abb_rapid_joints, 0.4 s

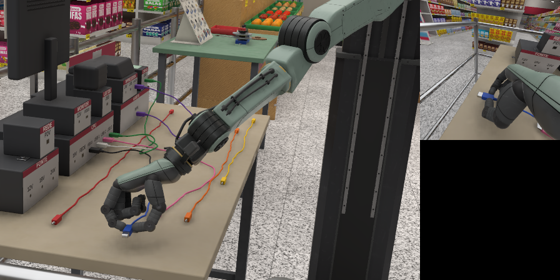R joints 35 63 2 -39 -27 94, 760 -510 30, 47 -1 -88, 0 -100 1, 2, tips 23 40 128, 25 69 131, 8 54 75, -14 52 67. Torso joints 654. Base. Camera 1876 -179 574, -95 -15 -28, -18 98 7
MoveAbsJ [34.7,63.1,2.2,-39.0,-27.4,93.6], vmax, fine, tool0;
g_MoveTo 2.4;
Set_thumb [23.3,40.2,128.2];
Set_index [24.7,69.1,130.9];
Set_middle [7.9,54.4,75.3];
Set_ring [-13.6,51.6,67.0];
Set_torso [653.8];
Set_base [0.0,0.0,0.0];

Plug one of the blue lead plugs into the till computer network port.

MoveAbsJ [34.7,62.5,3.5,-38.2,-28.0,92.7], vmax, fine, tool0;
g_MoveTo 0.0;
Set_thumb [24.8,49.3,124.2];
Set_index [26.3,60.1,126.0];
Set_middle [8.0,54.3,75.4];
Set_ring [-13.6,51.6,67.1];
Set_base [-0.1,0.0,0.0];
